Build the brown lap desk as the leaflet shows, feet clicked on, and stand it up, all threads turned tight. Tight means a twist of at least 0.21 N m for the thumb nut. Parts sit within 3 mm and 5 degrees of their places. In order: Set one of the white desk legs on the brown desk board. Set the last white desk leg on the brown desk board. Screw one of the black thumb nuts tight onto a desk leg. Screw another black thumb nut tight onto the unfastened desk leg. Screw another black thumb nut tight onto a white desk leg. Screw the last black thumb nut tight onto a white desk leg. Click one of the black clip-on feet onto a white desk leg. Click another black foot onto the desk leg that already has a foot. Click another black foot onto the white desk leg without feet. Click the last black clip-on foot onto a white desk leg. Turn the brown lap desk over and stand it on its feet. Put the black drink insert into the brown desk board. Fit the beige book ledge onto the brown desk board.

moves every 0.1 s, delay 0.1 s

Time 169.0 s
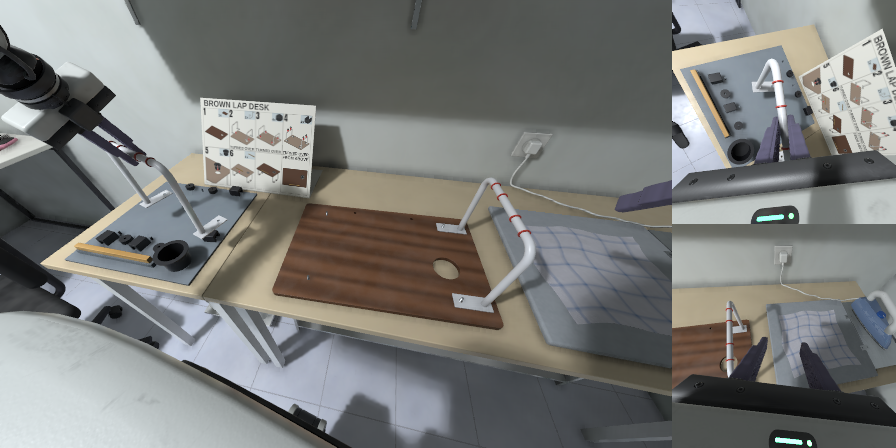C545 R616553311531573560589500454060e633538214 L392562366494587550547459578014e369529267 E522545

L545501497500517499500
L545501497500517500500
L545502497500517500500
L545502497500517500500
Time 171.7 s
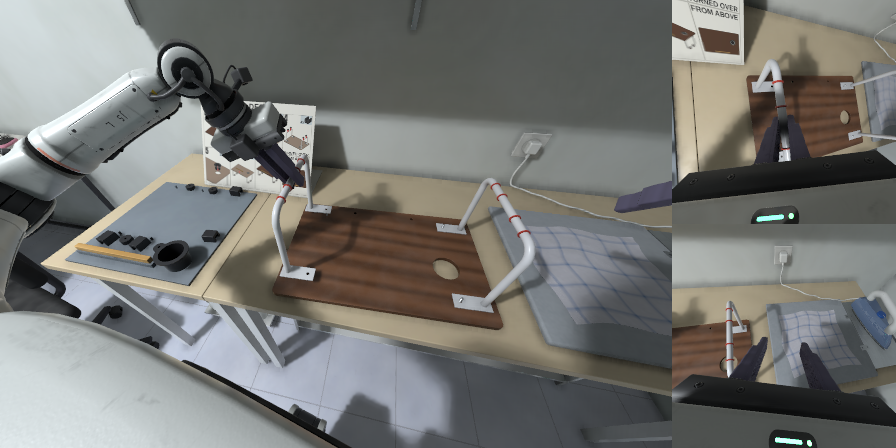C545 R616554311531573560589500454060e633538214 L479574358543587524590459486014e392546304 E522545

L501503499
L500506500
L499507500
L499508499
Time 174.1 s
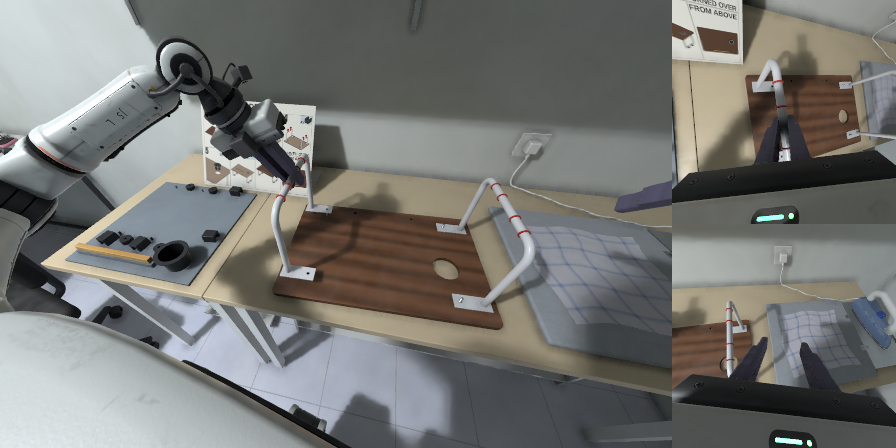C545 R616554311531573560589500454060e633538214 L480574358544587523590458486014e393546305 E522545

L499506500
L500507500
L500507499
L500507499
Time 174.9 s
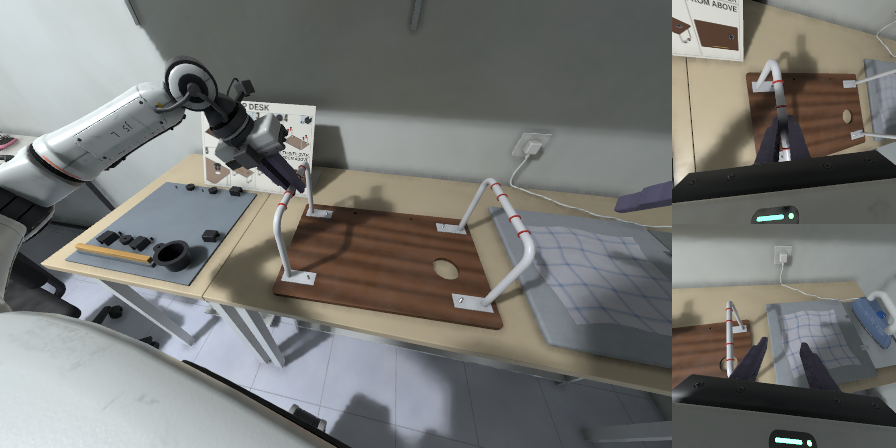C545 R616554311531573560589500454060e633538214 L479579358544587523590458486014e391547303 E522545

hold
R500500500500500500460 L500502500500500500531
R500500500500500500460
R500500500500500500460
hold
R500500500500500500466 L500500500
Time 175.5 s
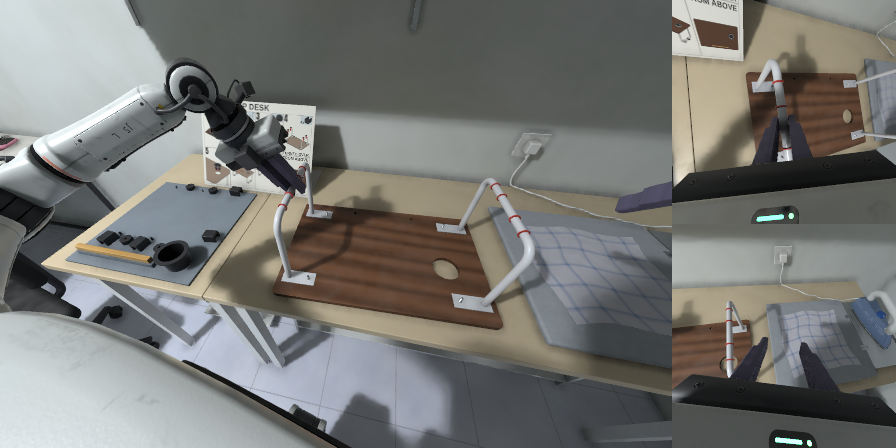C545 R616554311531573561589500454037e633538214 L479580358544587523590458486039e391547303 E522545

hold
hold
hold
hold
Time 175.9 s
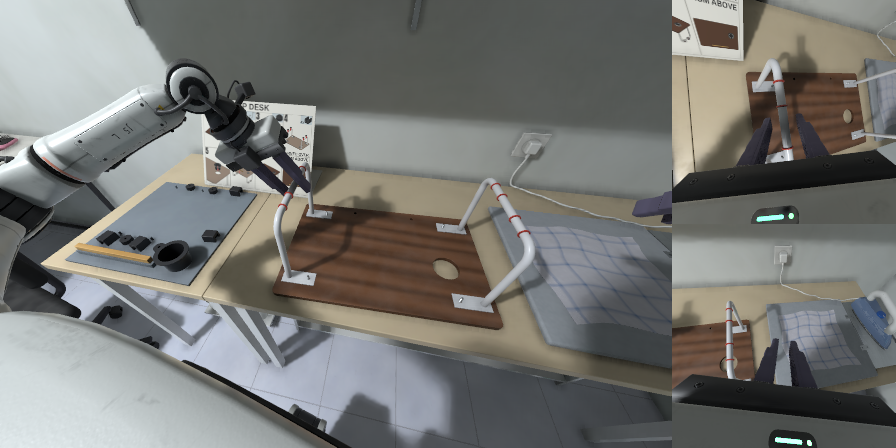C545 R616554311531573561589500454014e633538214 L479580358544587523590458486045e391547303 E522545

hold
R497507498500502500500 L496493498
R491518493500505500500 L490479495
R486529489500507500500 L483469498501499501500
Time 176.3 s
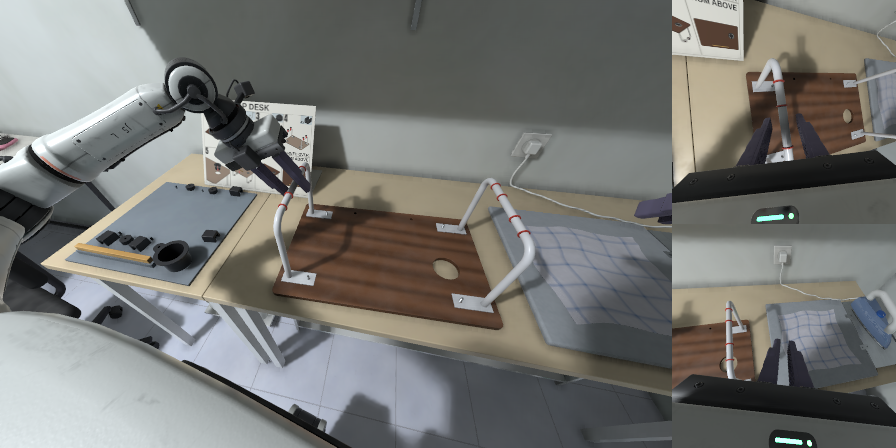C545 R615556310533573560588500452014e633539214 L478577358544587523590458486045e390546302 E522545

R482537486500509500500 L476465506502497503500
R480541486499511500500 L469474517503494505500
R479542486499513501500 L462493526504493506500
R478543486499514501500 L457509532505492507500
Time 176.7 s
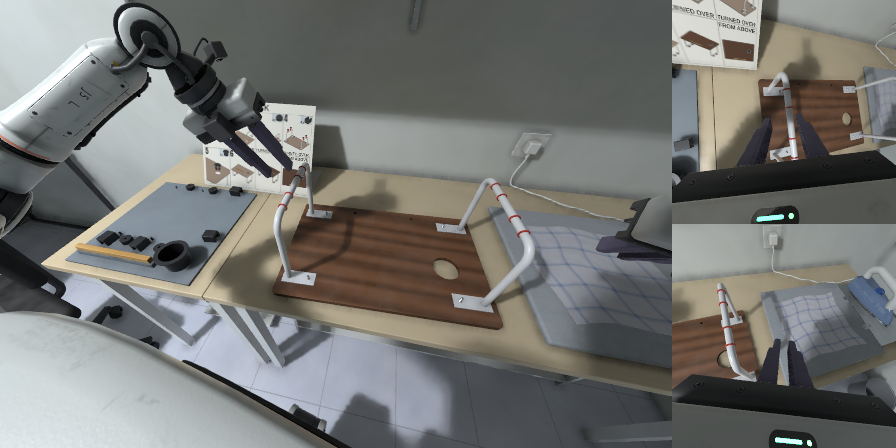C545 R607572304541573554580500439014e631545219 L466565362538588529592463490045e388542301 E522545

R477543487499514500500e492511528 L457519532505492507500
R476542490499512500500e490501531 L458525530505493506500
R474540493500509501500e488496532 L459527529505493505500
R472540495500508501500e485498535 L459526528505493505500
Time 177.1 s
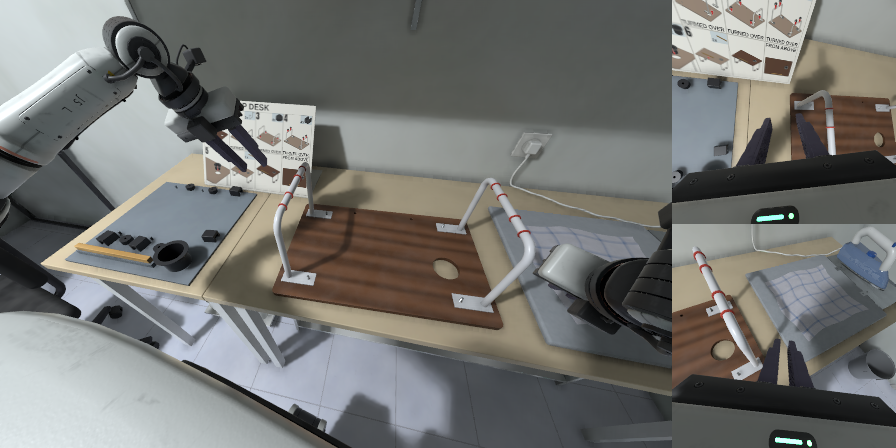C545 R598589299550574546568500426014e628548229 L450572374527588538596472497045e385542297 E522545

R472540497499507501500e481498538 L459527528504494506500
R476538499499505501500e482496533 L459527529505493506500
R485535502500503500500e486497524 L459526529506491507500
R496530504500502500500e491494515 L459526528506491508500
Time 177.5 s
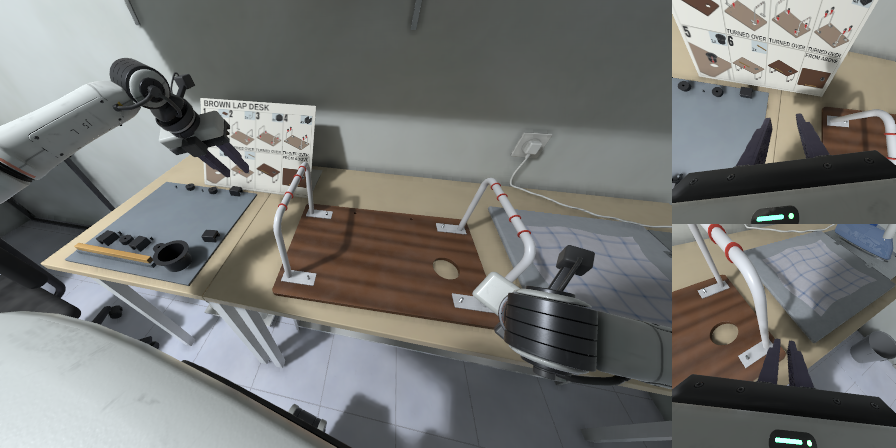C545 R587606298554574540560500420014e621547244 L431584387516587546598480506045e382543294 E522545

R505524506e498494505 L460526528506491508500
R507518506e502494500 L460526528506491507500
R504512503 L460526528506492507500
R500507501 L460526529506492507500
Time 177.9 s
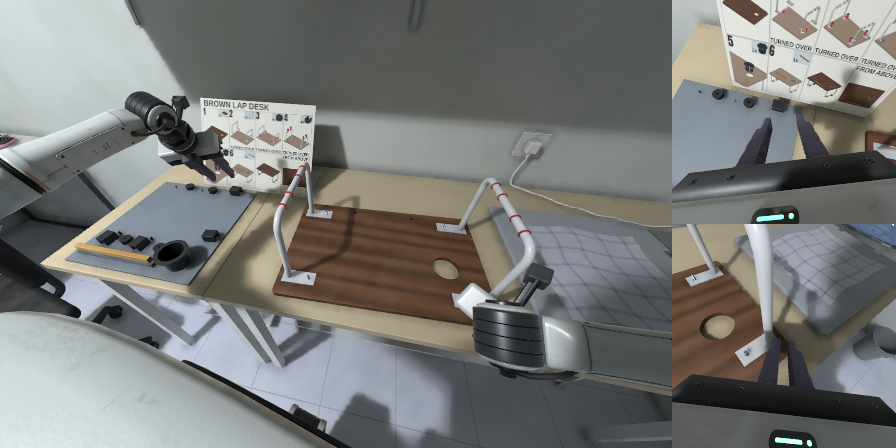C545 R588618301555574539558500419014e618545249 L410597401497583555598491519045e384546295 E522545

R500507499 L460526529506491507500
R500507499 L464523525505492506500
R500507500 L471519520504494505500
R500508500 L482512514503496504500e508503507
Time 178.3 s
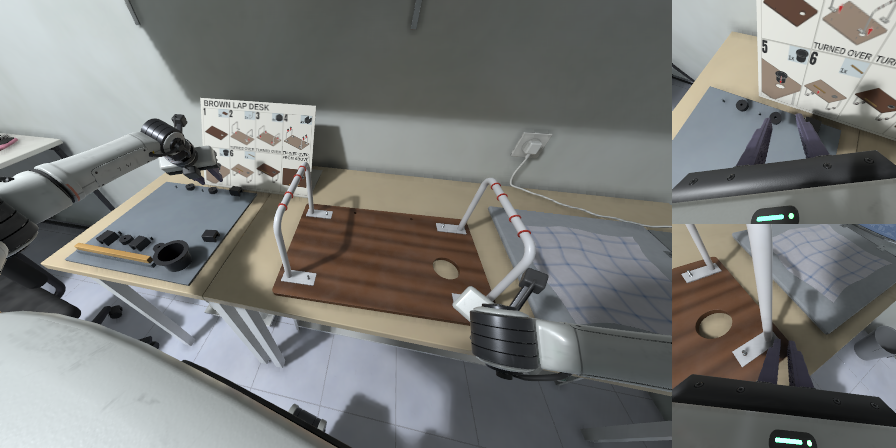C545 R588620301555574539558500419014e618546249 L395607411484579559596498529045e388551299 E522545

L494505507502498502500
hold
hold
hold
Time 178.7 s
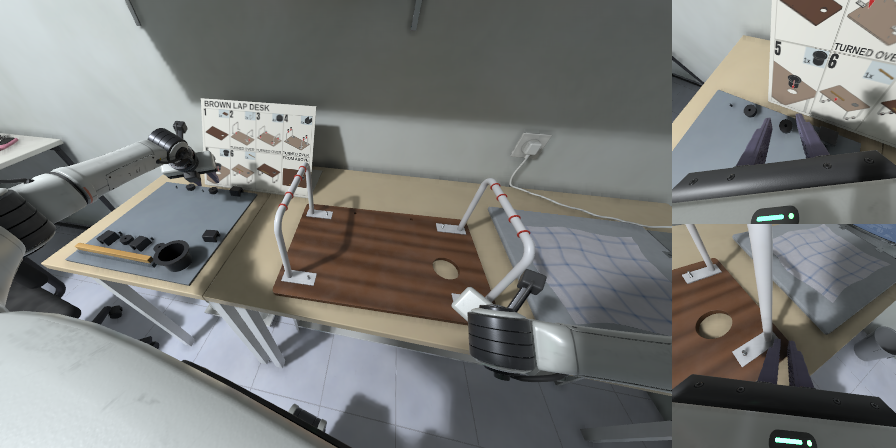C545 R588620301556573540558500419014e617547249 L390610415479577561595500532045e390552301 E522545

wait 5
L501500502
hold
hold
hold
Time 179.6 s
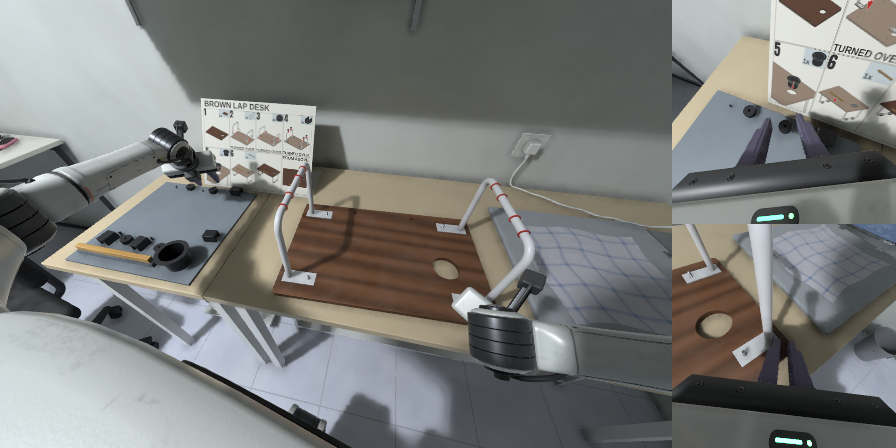C545 R588620301556573540558500419014e617547249 L391610415479577561595500532045e390552301 E522545

L500509502
L500517504
L500520505
L499518504
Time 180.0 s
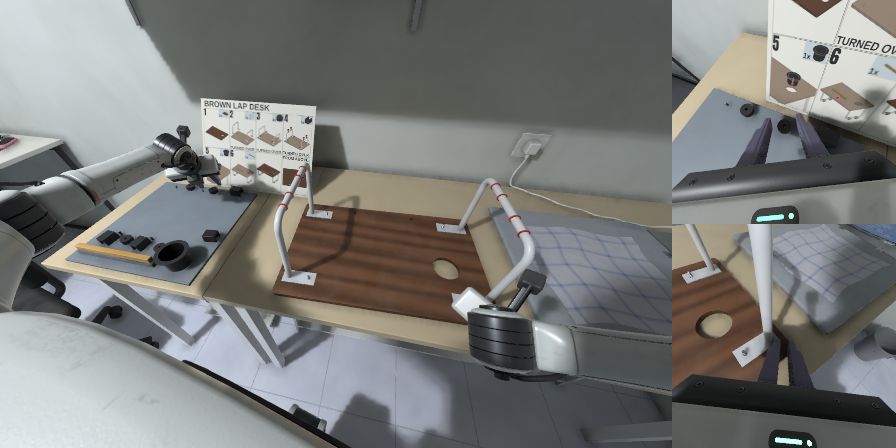C545 R588620301556573540558500419014e617547249 L390615416479577561595500533045e391553302 E522545

L499516503
L499513502
L501508501
hold
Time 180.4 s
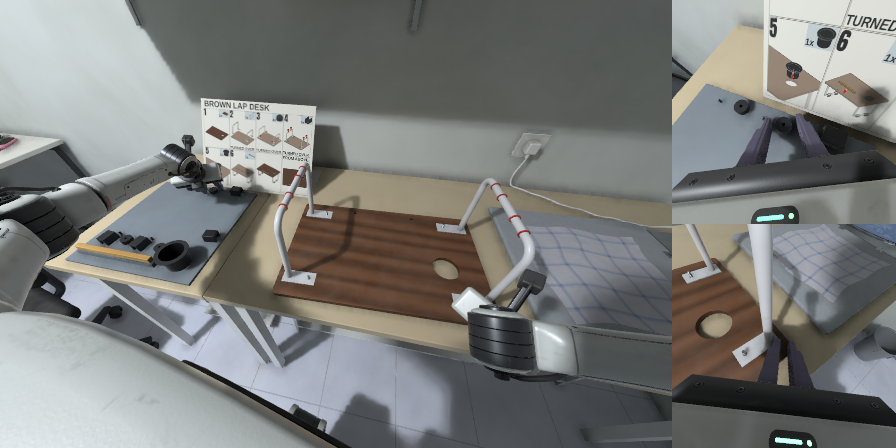C545 R588620301556573540558500419014e617547249 L390621417479577561595500532045e394556303 E522545

L500501501
hold
hold
L501500500500500500494
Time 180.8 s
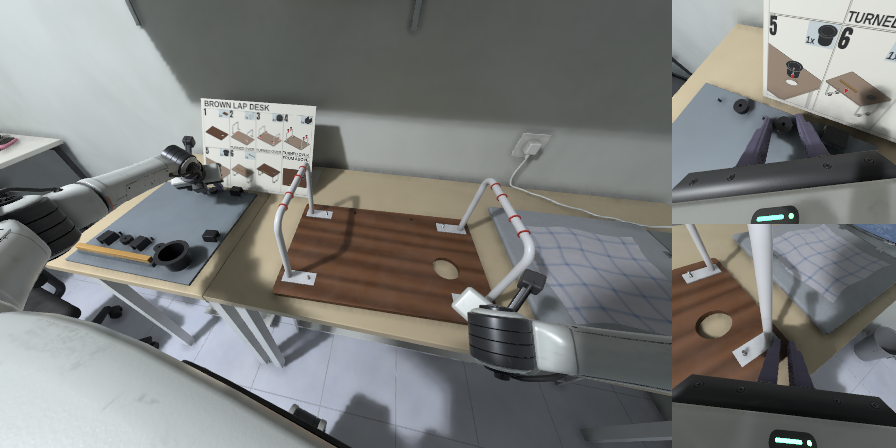C545 R588620301556573540558500419014e617547249 L390621417479577561595500532045e394556303 E522545

hold
hold
hold
L500501501500500500494
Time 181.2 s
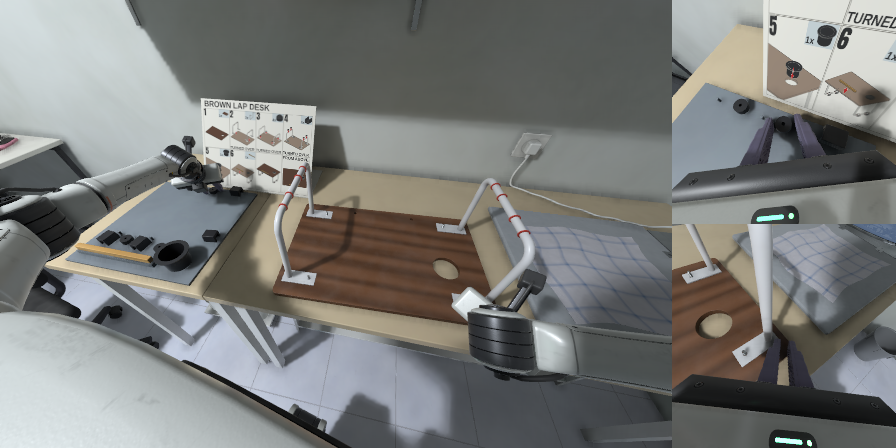C545 R588620301556573540558500419014e617547249 L390621417479576561595500532039e394556303 E522545

hold
L501500501499500500494
hold
L501500501500500500494
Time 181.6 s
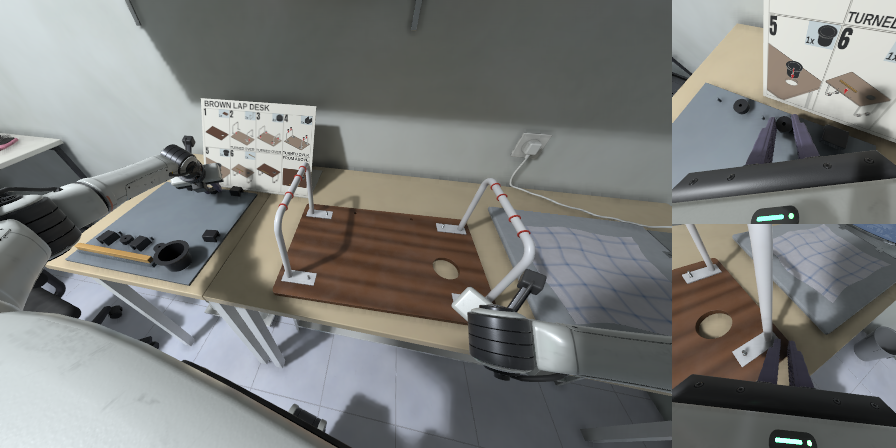C545 R588620301556573540558500419014e617547249 L390621417479577560595500532029e394556304 E522545

hold
L500499500
L501488499
L501476497
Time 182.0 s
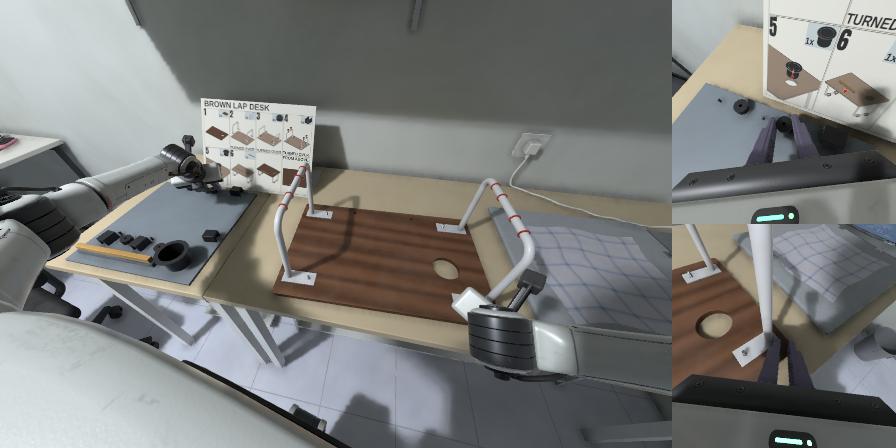C545 R588620301556573540558500419014e617547249 L390620417479577561595500532028e394556303 E522545

L502472496
L502475497
L501486499
L500496500
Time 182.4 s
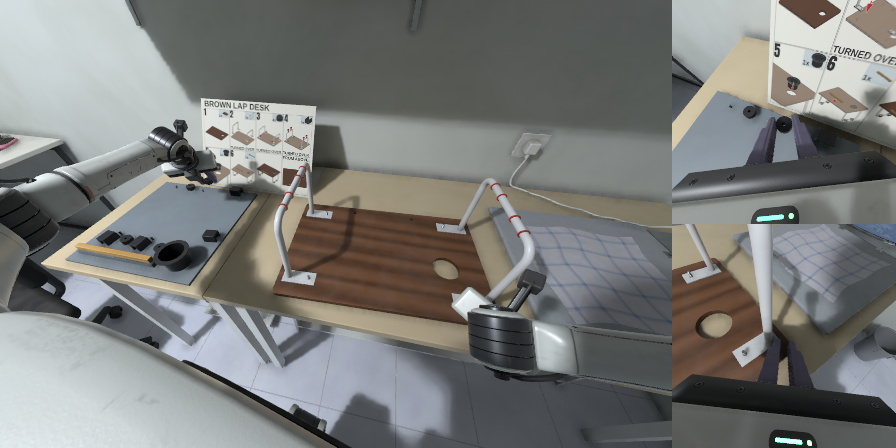C544 R588620301556573540558500419014e617547250 L391608416479577561595500532028e390551301 E522545

hold
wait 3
L501502501
hold
hold
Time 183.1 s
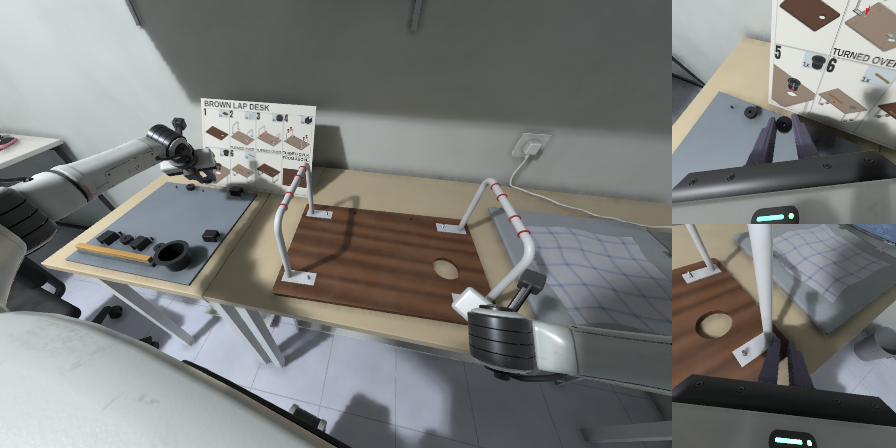C545 R588620301556573540558500419014e617547249 L391609416479577561595500532028e390551301 E522545

hold
hold
Le499493501
Le499488503
Le499489502
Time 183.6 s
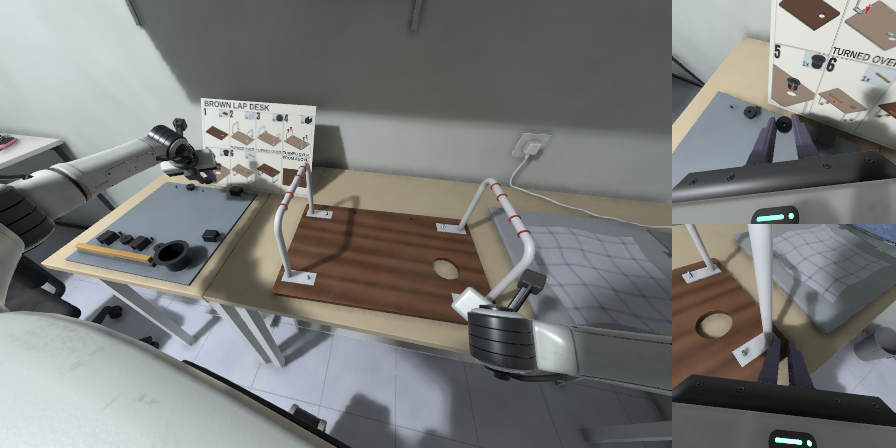C545 R588620301556573540558500419014e617547249 L391609416479577561595500532028e390549302 E522545

Le499490501
Le499490500
Le500490502
Le501489503
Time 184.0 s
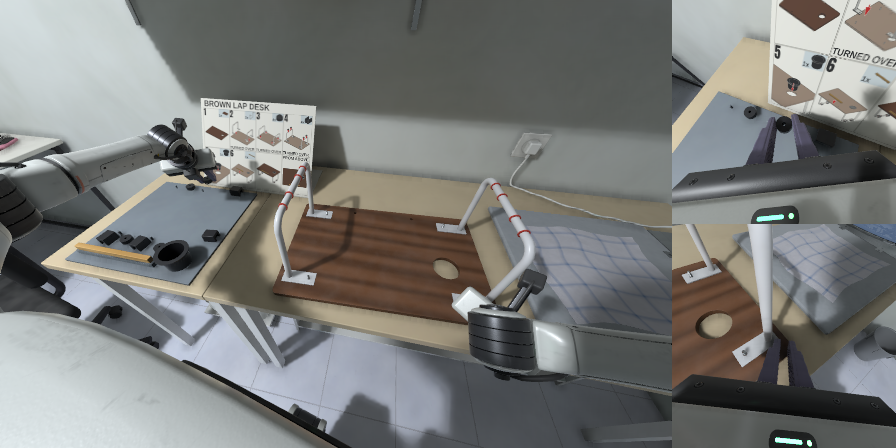C545 R588620301556573540558500419014e617547249 L391609416479577561595500532028e390544302 E522545

hold
Le501492503
hold
hold
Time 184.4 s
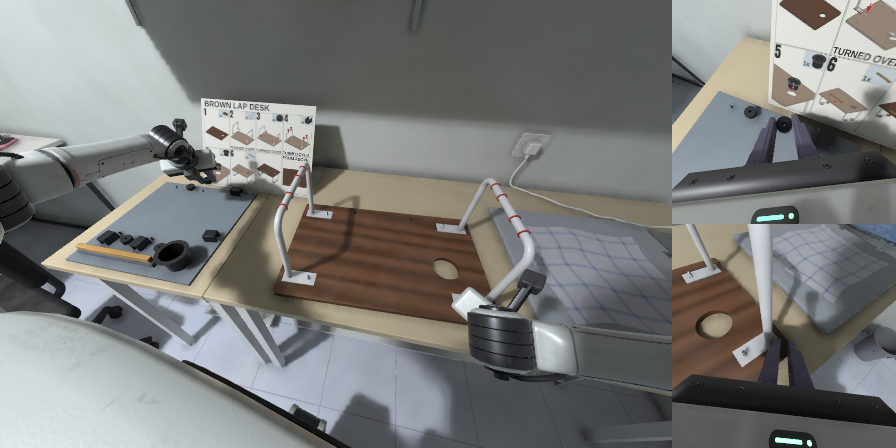C545 R588620301556573540558500419014e617547250 L391608416479577561595500533028e390541303 E522545

hold
L514492493500505500500
L530482485500510500500
L540475480500514500500
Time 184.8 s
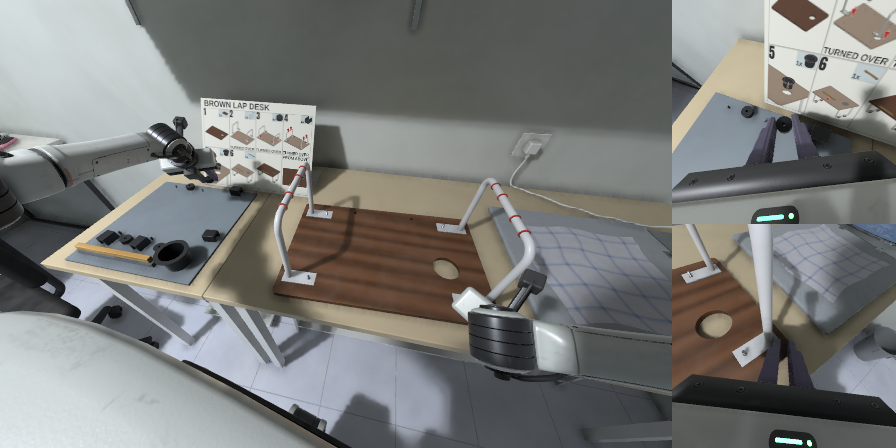C545 R588620301556573540558500419014e617547249 L397605412484576562597500525028e387540300 E522545

L544474477499516500500
L547472475499517500500
L548471475499517500500
L548472475500517500500
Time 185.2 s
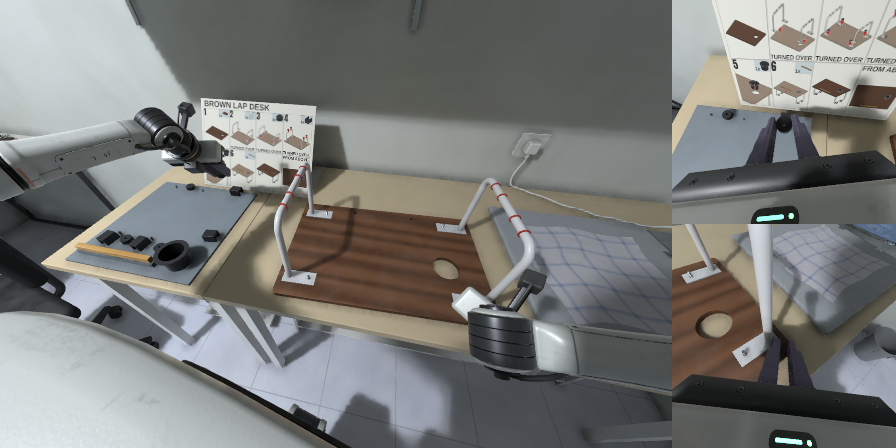C544 R588620301556573540558500419014e617547250 L417592401499577564600500501028e381537293 E522545

L548472475500517500500
L548472475499517499500
L547472474499517499500
L547472474499518500500
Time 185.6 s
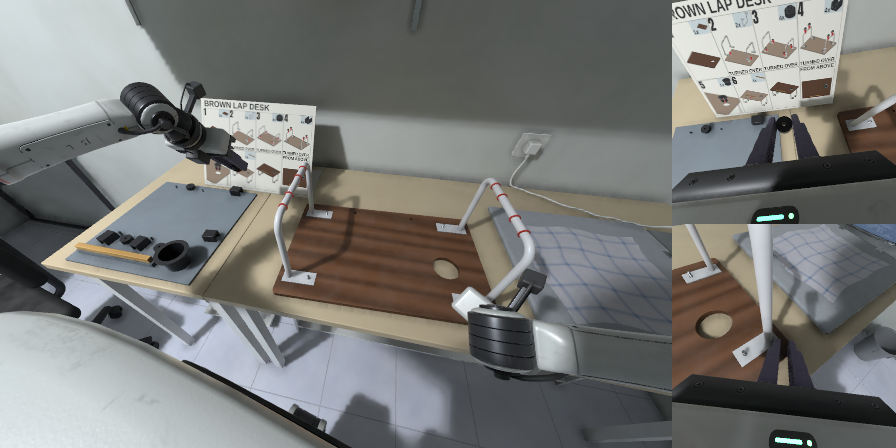C544 R588620301556573540558500419014e617547250 L435581391514576563598500479028e380536290 E522545

L548472474499518500500e504493504
L550474473499518500500e505492506
L550477473500518500500e507493509
L551482472500518500500
